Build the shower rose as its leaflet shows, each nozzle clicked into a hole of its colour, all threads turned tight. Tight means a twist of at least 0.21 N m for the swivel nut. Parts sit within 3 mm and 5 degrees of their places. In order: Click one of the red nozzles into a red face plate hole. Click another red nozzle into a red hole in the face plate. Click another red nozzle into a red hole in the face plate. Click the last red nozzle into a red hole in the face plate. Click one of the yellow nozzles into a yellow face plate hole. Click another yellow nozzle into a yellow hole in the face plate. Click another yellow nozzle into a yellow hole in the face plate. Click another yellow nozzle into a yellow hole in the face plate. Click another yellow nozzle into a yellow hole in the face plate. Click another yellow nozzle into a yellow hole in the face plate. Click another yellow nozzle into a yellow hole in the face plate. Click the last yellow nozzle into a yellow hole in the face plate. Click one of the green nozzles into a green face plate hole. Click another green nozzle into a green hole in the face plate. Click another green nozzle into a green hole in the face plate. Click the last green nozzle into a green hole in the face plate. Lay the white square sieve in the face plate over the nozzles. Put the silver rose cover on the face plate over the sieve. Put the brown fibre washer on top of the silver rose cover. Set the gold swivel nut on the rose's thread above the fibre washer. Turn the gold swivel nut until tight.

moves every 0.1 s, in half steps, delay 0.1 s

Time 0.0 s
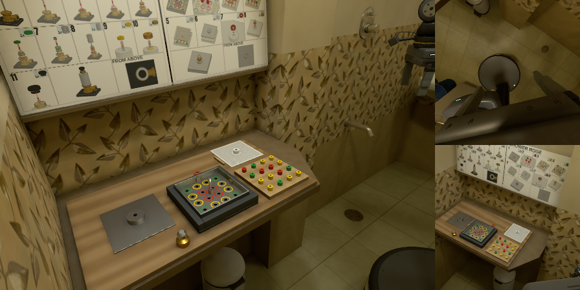C527 R654567456500600500518500598110e696462400

hold
B501501499
B505505498
B509511496
B514516494
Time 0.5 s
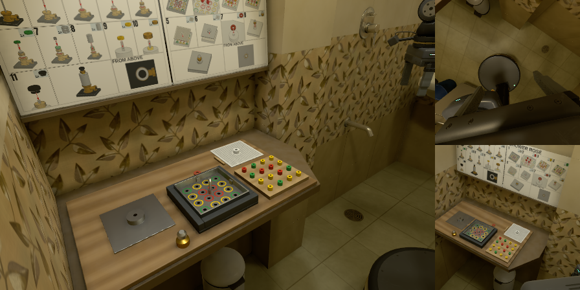C527 R652567455499600500519500598110e694462398

B519521491
B523525489
B527530488
B530534486
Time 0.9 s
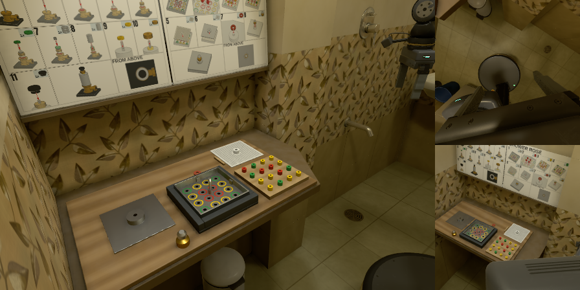C527 R642567448499600500522500598110e682462390

B534538484
B538541483
B540544482
B542546481
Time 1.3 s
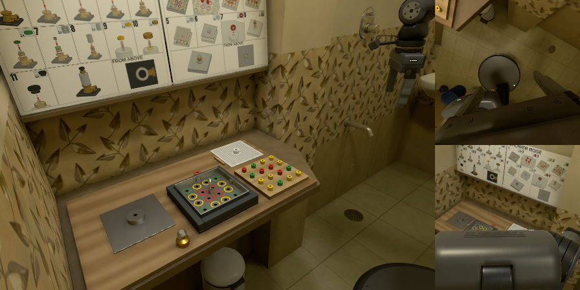C527 R625567437500600500527500596110e663462377

B545550479
B547551479
B548553478
B549553478
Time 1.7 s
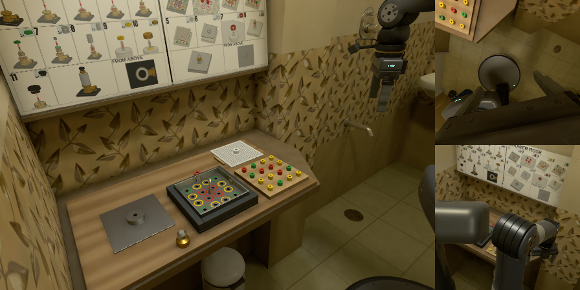C527 R604567425500600500533500594110e637462363

B549553478
B548552478
B548552478
B547551479
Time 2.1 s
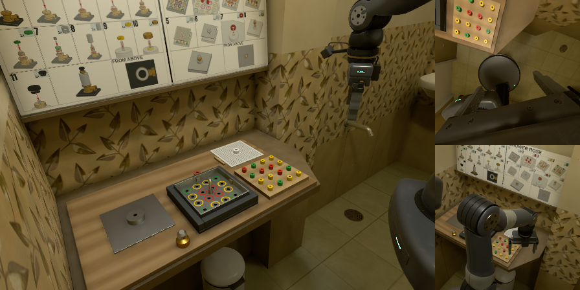C527 R581567414500600500539500592110e610462349

B545549479
B542546480
B540544482
B537541483
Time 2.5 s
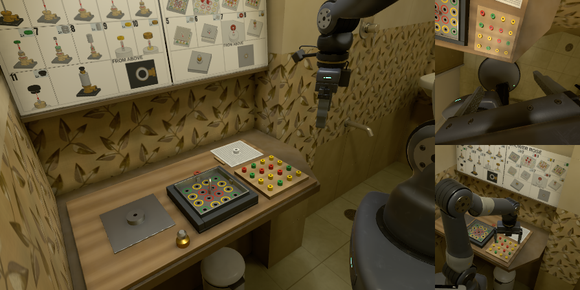C527 R560567405500600500545500589110e585462339

B533536485
B530533486
B526529488
B522525490
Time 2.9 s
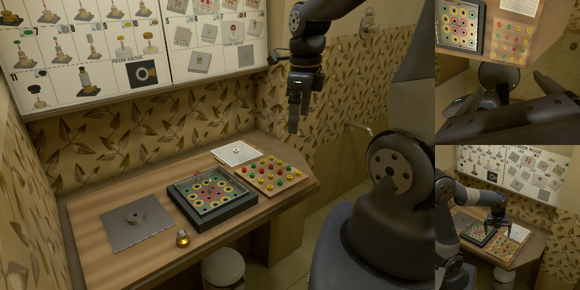C527 R544567400500600500548500587110e567462333

B518520492
B513514494
B508509496
B504504498
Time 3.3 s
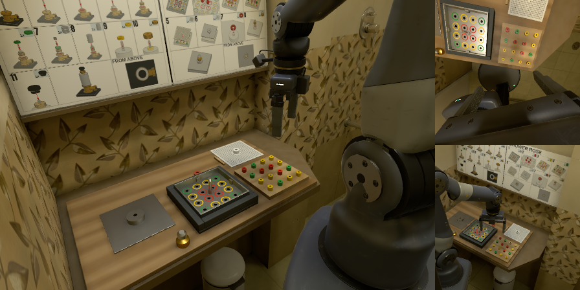C527 R537567398500600500550500587110e558462330

hold
hold
hold
hold
